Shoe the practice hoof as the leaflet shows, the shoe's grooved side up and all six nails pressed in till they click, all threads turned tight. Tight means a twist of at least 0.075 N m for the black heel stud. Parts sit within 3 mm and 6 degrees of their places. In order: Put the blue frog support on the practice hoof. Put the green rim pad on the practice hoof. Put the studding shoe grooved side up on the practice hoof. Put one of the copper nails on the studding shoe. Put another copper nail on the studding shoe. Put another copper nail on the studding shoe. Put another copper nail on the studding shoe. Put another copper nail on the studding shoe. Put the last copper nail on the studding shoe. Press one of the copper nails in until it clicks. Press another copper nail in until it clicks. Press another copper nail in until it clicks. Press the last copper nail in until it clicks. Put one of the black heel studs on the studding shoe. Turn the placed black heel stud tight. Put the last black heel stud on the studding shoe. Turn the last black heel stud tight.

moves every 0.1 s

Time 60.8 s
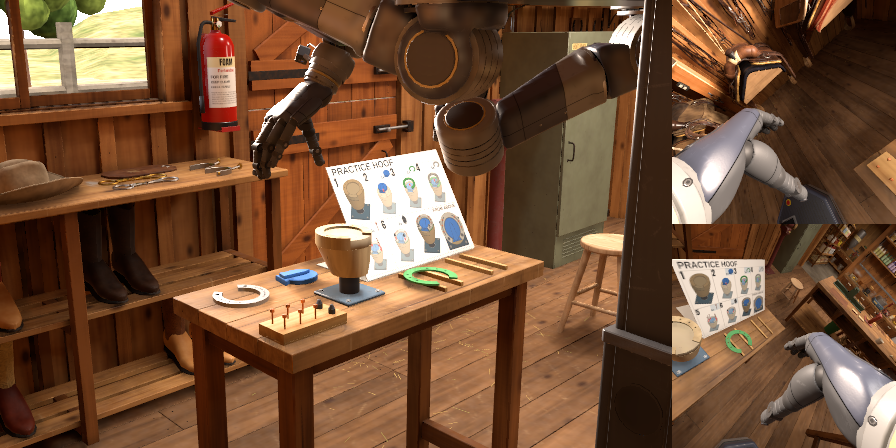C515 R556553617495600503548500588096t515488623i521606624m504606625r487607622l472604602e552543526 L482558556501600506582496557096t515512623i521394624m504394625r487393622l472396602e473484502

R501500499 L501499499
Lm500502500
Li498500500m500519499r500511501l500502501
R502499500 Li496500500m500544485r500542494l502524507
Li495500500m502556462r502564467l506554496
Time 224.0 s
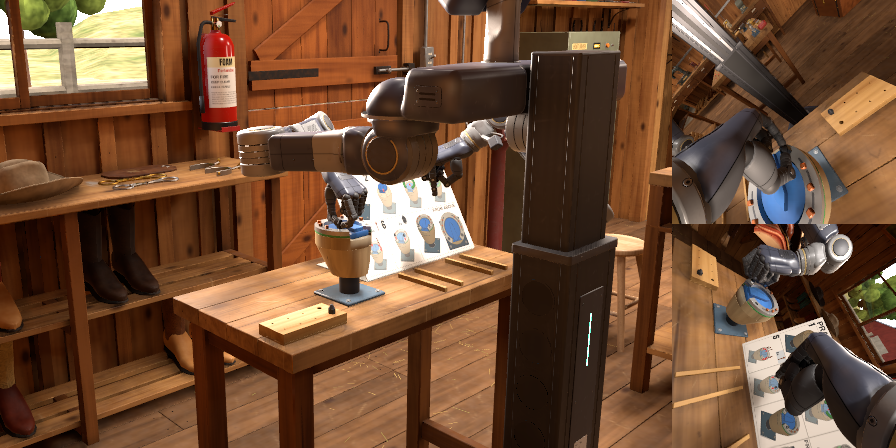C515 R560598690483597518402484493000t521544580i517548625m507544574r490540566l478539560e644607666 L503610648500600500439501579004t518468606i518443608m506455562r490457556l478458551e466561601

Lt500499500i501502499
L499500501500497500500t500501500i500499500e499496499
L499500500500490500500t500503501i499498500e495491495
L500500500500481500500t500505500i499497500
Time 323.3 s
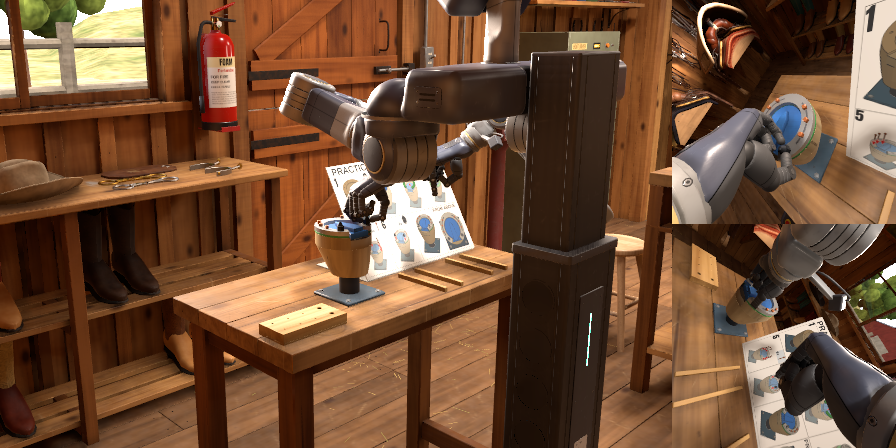C515 R560598690483597518402484493000t521544580i517548625m507544574r490540566l478539560e644607666 L517612661500600500599500513005t518468607i518439608m507456574r490460566l479460559e486537620

L499499498500509500500t500498498i500504498r500500499e499492497
L499499499500517500500t501490494i502511494m500500497r500500497l500500498
L499500499500528500500t502482489i504517488
L499499499500537500500t502481489m500500497r500500497l501500497
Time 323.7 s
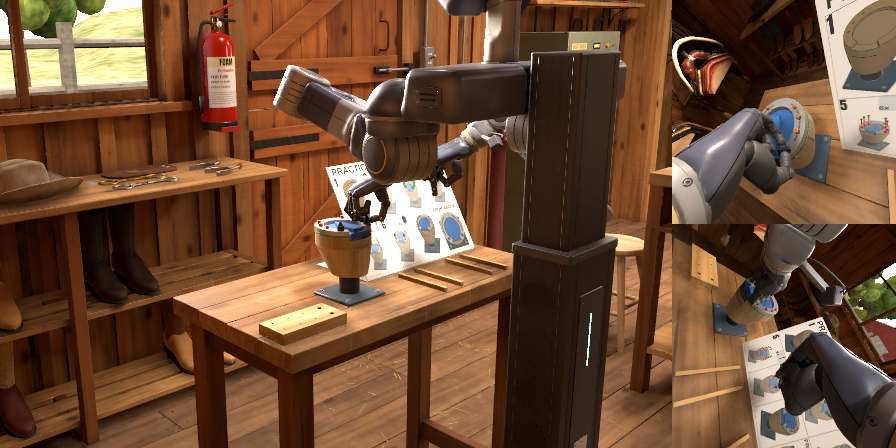C515 R560598690483597518402484493000t521544580i517548625m507544574r490540566l478539560e644607666 L517612661500600499598500479003t517467606i518442607m507456571r490460563l479460557e484534617

L499499499501544500500t502482491i503516491m500500497r500500497
L498499500501549499500m500500497l501499498
L499499500500551499500t502484492i503515492m500500497r500500497l500500498e468491462
L499500500501551500500t502486492i502513493m500500497l500500498e471491459
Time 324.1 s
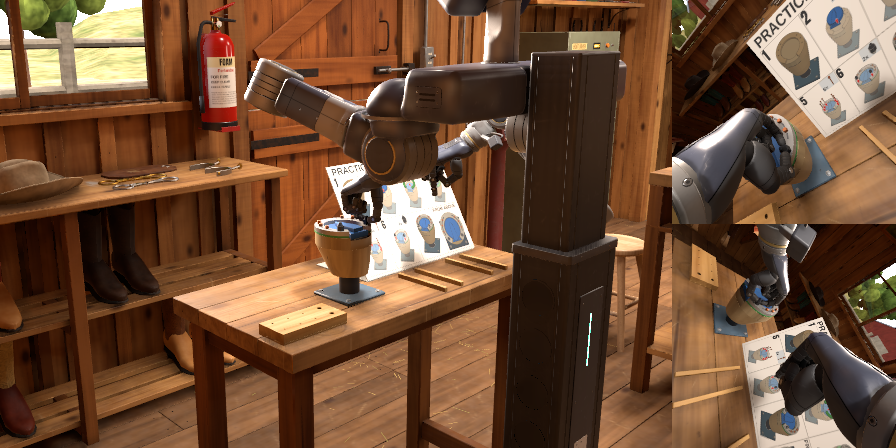C515 R560598690483597518402484493000t521544580i517548625m507544574r490540566l478539560e644607666 L516612662501600499557499418003t517467607i519442607m507456568r490460560l479460555e472530603

L500500500501551500500t502489494i502510495m500500497r500499497l500500498
L500500499500549500500t501492495i501507496m500500497r500499497l500499498e478497460
L502501499500541499500t500494496i499506496m500500497l500499498
L501501500500532499500t499495497i499505497m500499498r500499498l500499498e493496481
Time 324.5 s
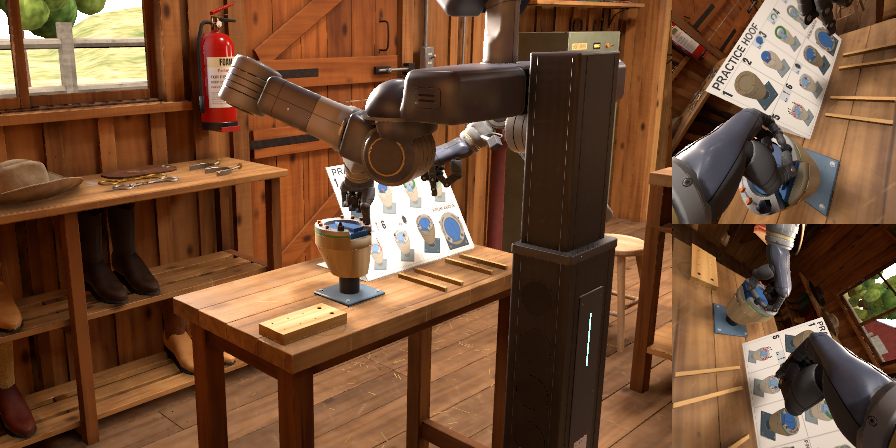C515 R559598690483597518402484493000t521544580i517548625m507544574r490540566l478539560e644607666 L516611662500600499494499400003t520467606i519441608m507456564r490459557l478459552e463528587

L501501500500528499500m500499498
L501501500501527500500i501507496r499499499l500499499
L500501500501526500500t498494497i502508496r499499499
L500500501500526500500t498493497i502509496r499498499e484543492
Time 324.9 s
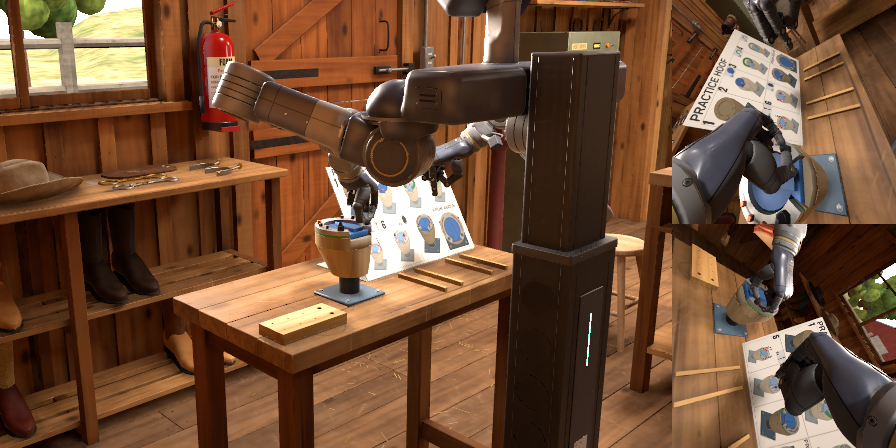C515 R560598690483597518402484493000t521544580i517548625m507544574r490540566l478539560e644607666 L516611662500600500455500411003t519466606i518441608m507455562r490458556l478458551e460530582

L500500501500527500500t499492497i502510495e484560494
L501500500500529499500r500499500e491563499
L501500499500537500500t500493497i501508495e501569508
L501501499500544500500t499494498i501507496
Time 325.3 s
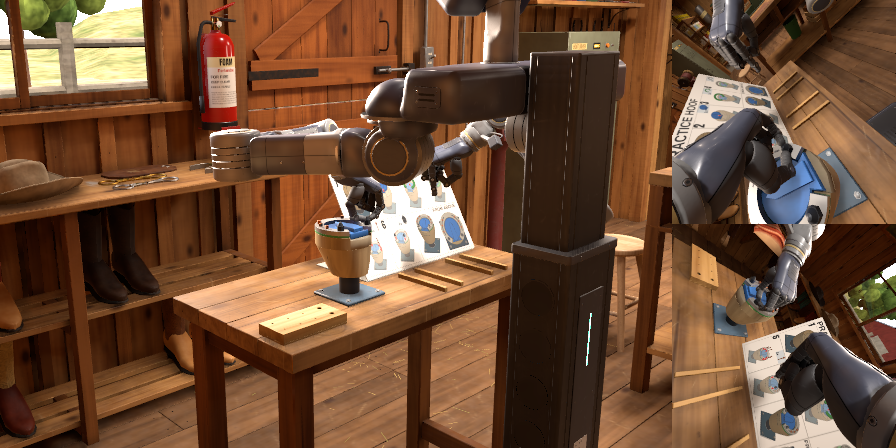C515 R559598690483597518402484493000t521544580i517548625m507544574r490540566l478539560e644607666 L517611663501600500417500445003t519466606i518441608m507455562r490457556l478458551e456558582

L502501498500544500500t499495497
L502502497500541501500t499496498
L502502496500533501500i501507496
L501501495500524500500i501506497
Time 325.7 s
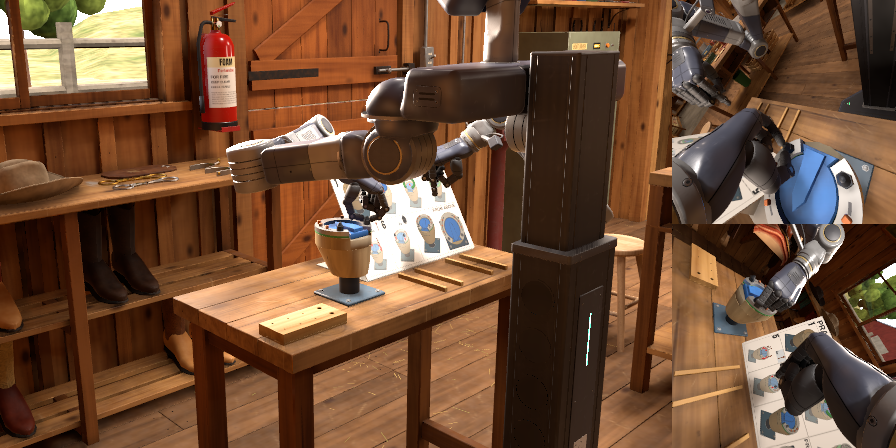C515 R560599691483597518402484493000t521544580i517548625m507544574r490540566l478539560e644607666 L518611664501600500400501496002t518466606i518442607m507455562r490457556l478458551e462566594

L500500494500513500500
Lt500497499
hold
Li501505497
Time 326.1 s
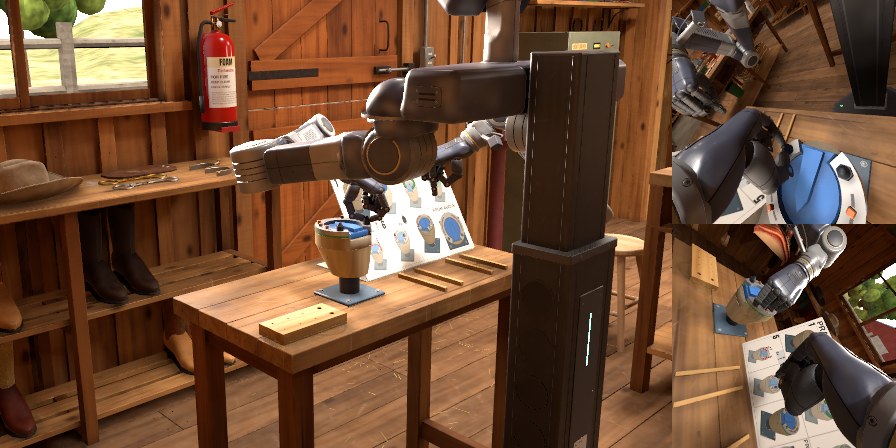C515 R560598690483597518402484493000t521544580i517548625m507544574r490540566l478539560e644607666 L518611663502600500400502504002t516466606i518441608m507455562r490457556l478458551e463566596

Lt502495498i501507496m500500501
Lt503488494i503513492m500500502r500501502l501501501
L499502497500501501500t504480488i504520486r500501501
Lt505479487i505521485
Lt504478487i505522485m500500499r500499499
Ll500499499
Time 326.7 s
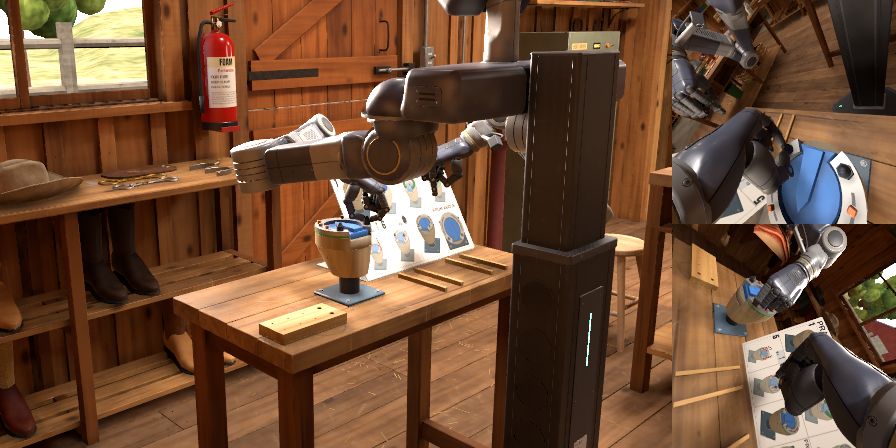C515 R560598690483597518402484493000t521544580i517548625m507544574r490540566l478539560e644607666 L518611663502600500400502505002t516466606i518442608m507455564r490457557l479459552e464566597

L499502497500501501500
L499502497500504502500t505478486i505522484
L499502497500506502500
L499502497500510501500e505496509
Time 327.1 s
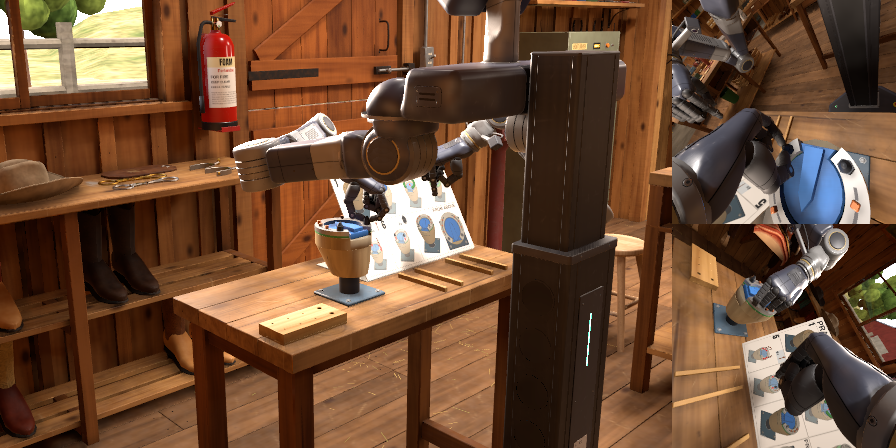C515 R560599690483597518402484493000t521544580i517548625m507544574r490540566l478539560e644607666 L518611663501600500401501512002t517466606i518442608m507455563r490457556l478458551e465566598

L499502497500513501500
L499502496500514501500
L499502496500515501500
L499502496500516501500
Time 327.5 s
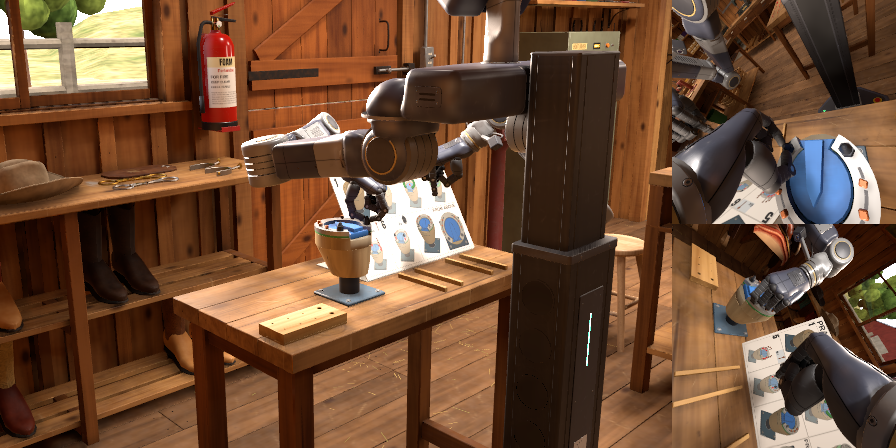C515 R560599690483597518402484493000t521544580i517548625m507544574r490540566l478539560e644607666 L518611663502600500406502534002t520466606i518442608m507455563r490457556l478458551e468565603

L499502495500515502500e509494513
L499502495500515502500e509494512
L498502495500516501500e510496512
L498502496500514501500
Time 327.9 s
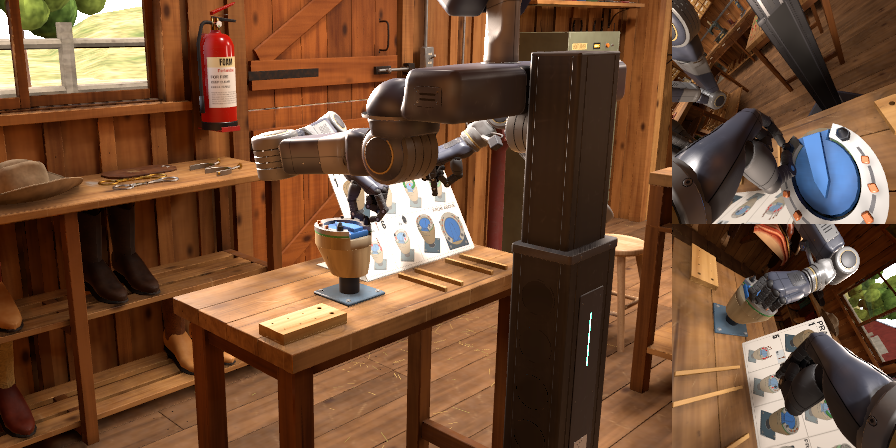C515 R560598690483597518402484493000t521544580i517548625m507544574r490540566l478539560e644607666 L518611663502600500416502554002t520466606i518442608m507455563r490457556l478458551e472563609

L498502496500510502500
L497502496500506502500
hold
hold
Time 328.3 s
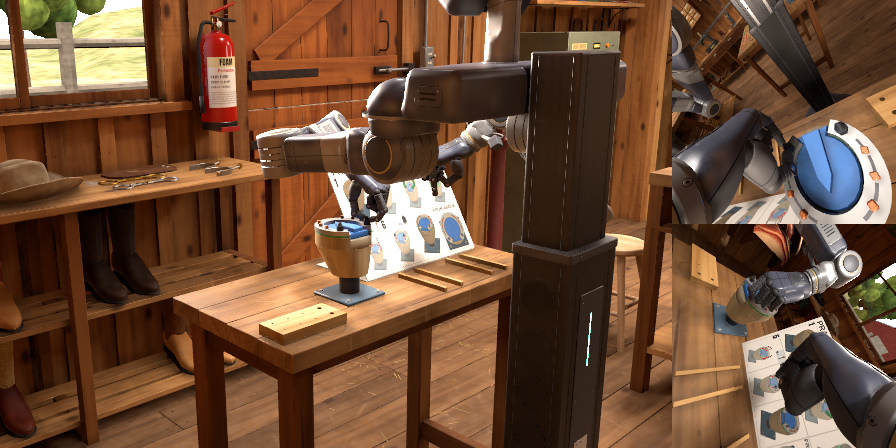C515 R560598690483597518402484493000t521544580i517548625m507544574r490540566l478539560e644607666 L519611663502600499420502560002t521466606i518442608m507455563r490457556l478458551e474562611

Lt499483490i504517488
Lt499494497i501507496
Lt500501500i500499500
L497502496t501502500i500498500
Lt502504502i500497500
Lt501505501i500496500
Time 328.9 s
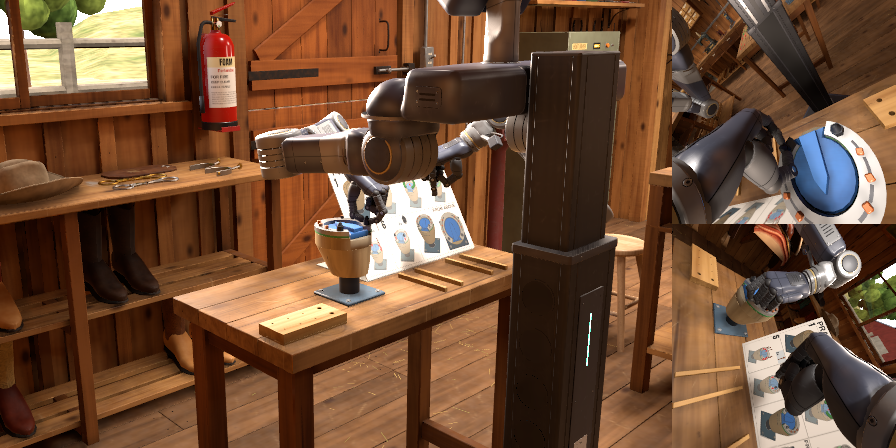C515 R559598690483597518402484493000t521544580i517548625m507544574r490540566l478539560e644607666 L518612662501600499420501560006t521468606i518439608m507455563r490457556l478458551e474562611

Lt497511501i498487499m500501505r500502503l501502502
Lt496511501i498484499m500502507r500501503l500501503
Lt496509501i498489499m500502508r500502507l501502506
Lt497504499m499500506r500500504l500501503
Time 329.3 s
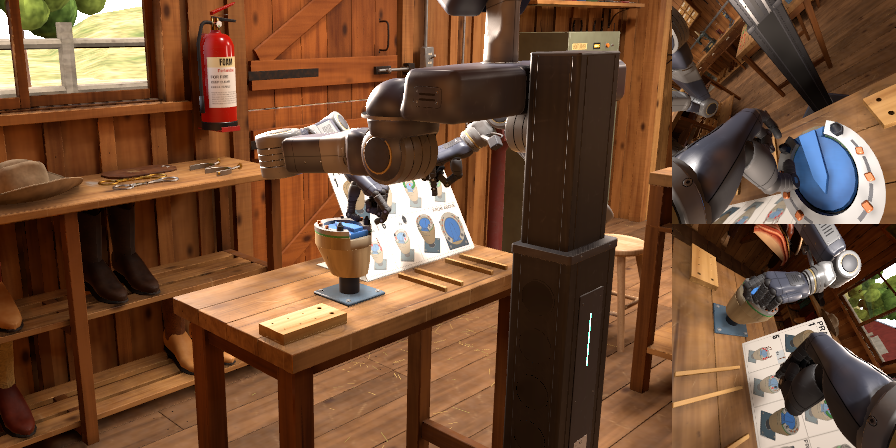C515 R560598690483597518402484493000t521544580i517548625m507544574r490540566l478539560e644607666 L518612662500600499420501560024t518480608i516424607m507457570r490458560l478460554e474562611

Lr500500504l501502503
Li500501500m500499502r500500502l500501503
Lr500500502
Lm500500501r500500502
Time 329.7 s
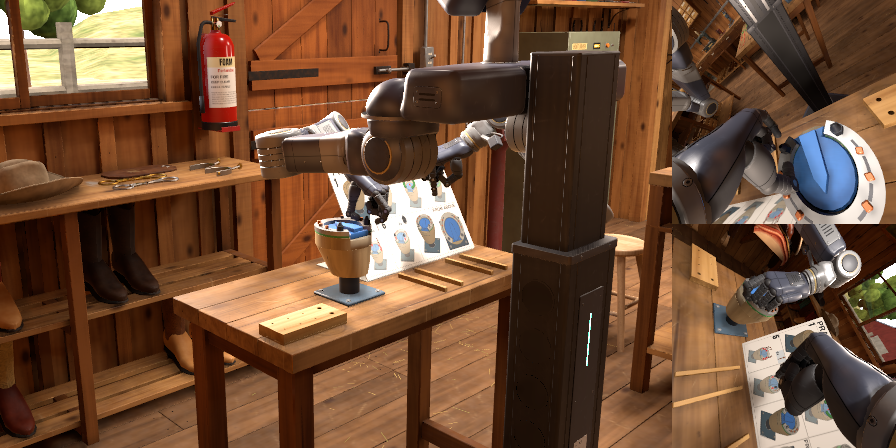C515 R560598690483597518402484493000t521544580i517548625m507544574r490540566l478539560e644607666 L518612662500600499420501560026t516481607i516425607m506456573r490459564l478461558e474562611

L500498498r500501501
L500490498r500501501
L497482496501497500500r500501501
L489480489504487500500
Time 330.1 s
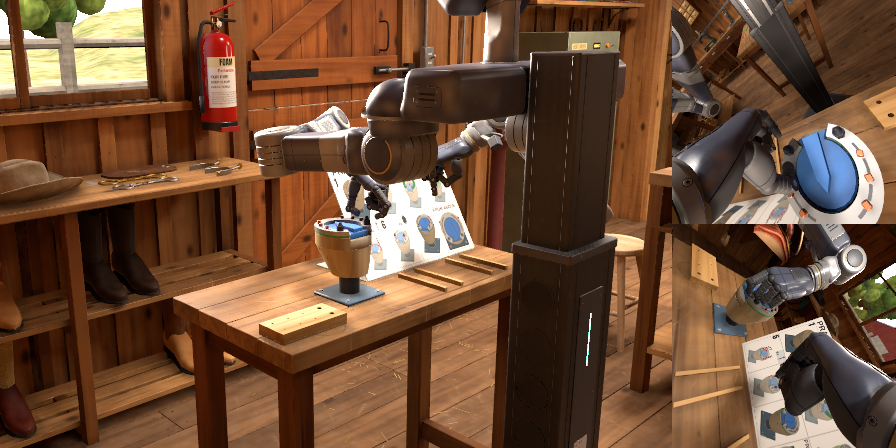C515 R560598690483597518402484493000t521544580i517548625m507544574r490540566l478539560e644607666 L517608662500600500419500559025t516481607i516425607m506457574r490460566l478461559e473561610

L480481482507477499500e465495457
L475485477509471499500
L473489476509469499500
L474490476509469499500e475506436
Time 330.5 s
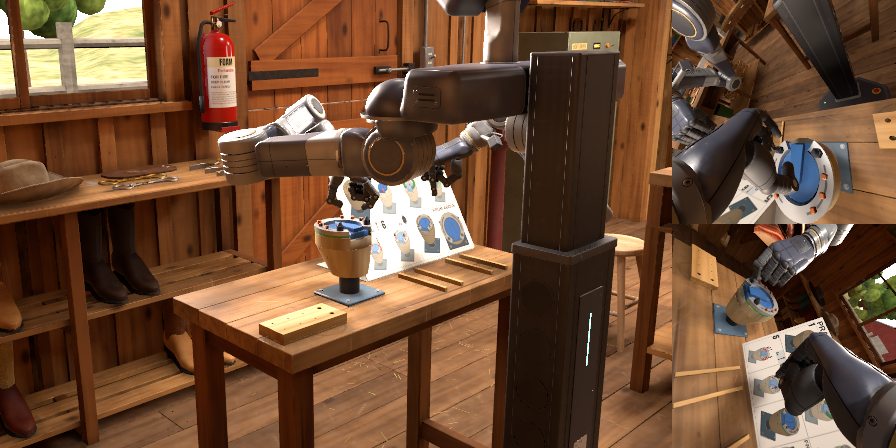C515 R559598690483597518402484493000t521544580i517548625m507544574r490540566l478539560e644607666 L507601654498599512402495521025t516481607i516425607m506457574r490460566l478461559e458561586

L475490477509469499500e482504435
L475490477509469499500e488504432
L474490476510469499500e496505434
L474490476509469500500e502504436
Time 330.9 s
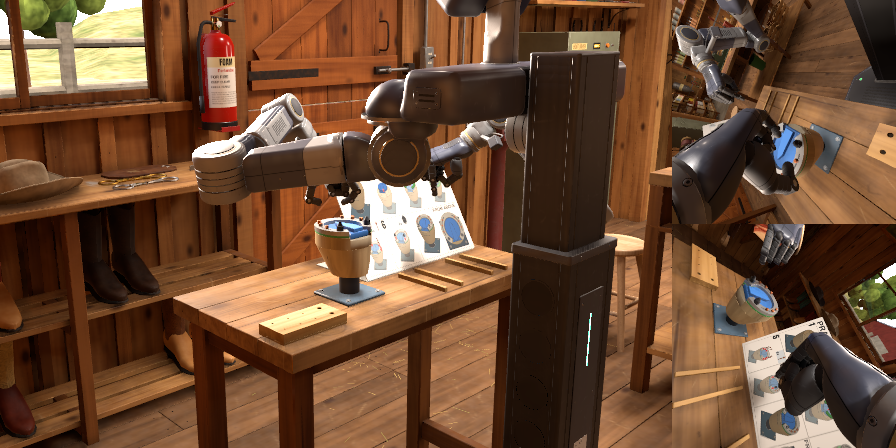C515 R560598690483597518402484493000t521544580i517548625m507544574r490540566l478539560e644607666 L495597644490597524404497472025t516481607i516425607m506457574r490460566l478461559e453562556

L475491477509469500500e508504440
L475491478509469499500e513503443
L477491480509471499500e516502449
L482493484507477500500e515502462
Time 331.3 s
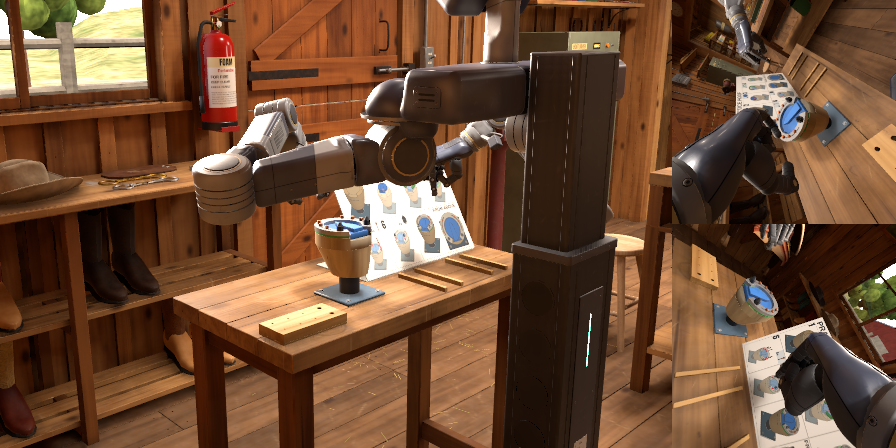C515 R559598690483597518402484493000t521544580i517548625m507544574r490540566l478539560e644607666 L484592634477593530427504431025t516481607i516425607m506457574r490460566l478461559e459564530

L488495489504484500500e510500475
L494497494502492500500
hold
hold
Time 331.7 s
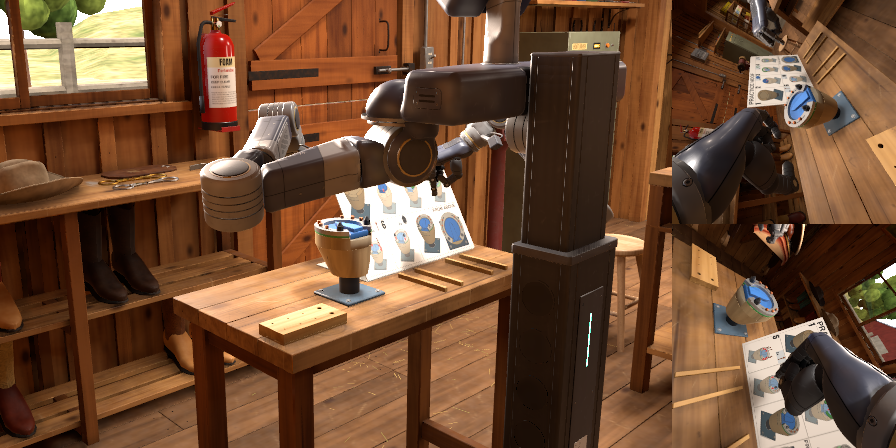C515 R559598690483597518402484493000t521544580i517548625m507544574r490540566l478539560e644607666 L480591631473591530439507421025t516481607i516425607m506457574r490460566l478461559e462564524

hold
hold
hold
hold
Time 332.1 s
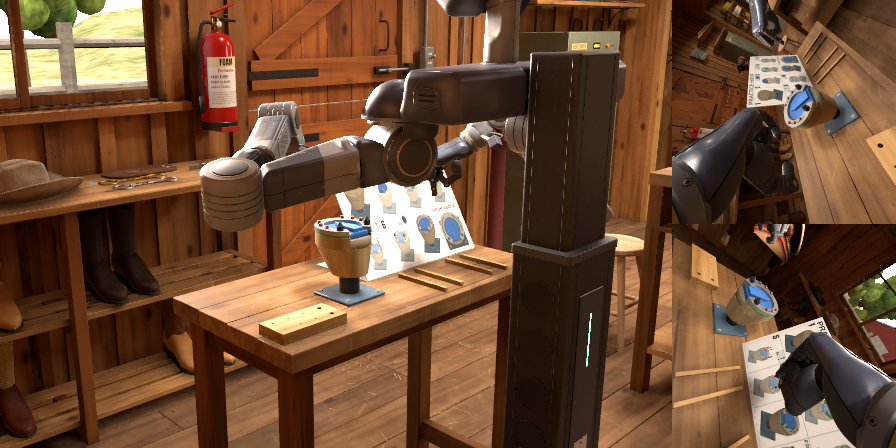C515 R559598690483597519402484493000t521544580i517548625m507544574r490540566l478539560e644607666 L480591631473592530438507422025t516481607i516425607m506457574r490460566l478461559e462564524

hold
hold
hold
hold
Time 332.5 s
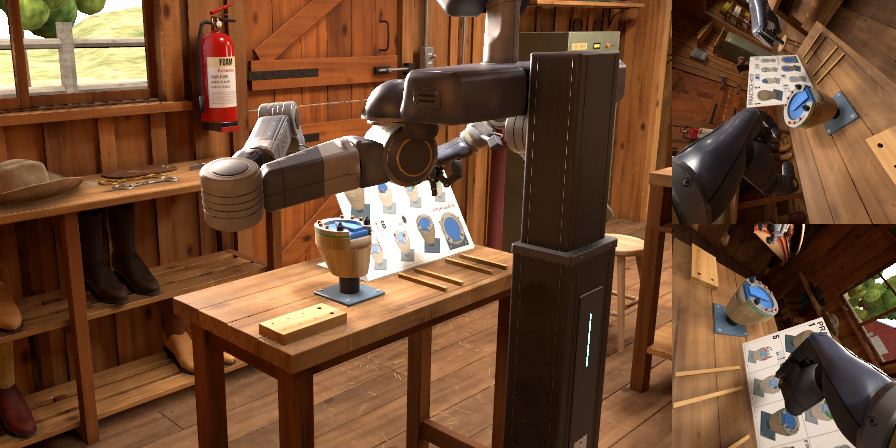C515 R559598690483597518402484493000t521544580i517548625m507544574r490540566l478539560e644607666 L480591631473592530438507422025t516481607i516425607m506457574r490460566l478461559e462564524

done
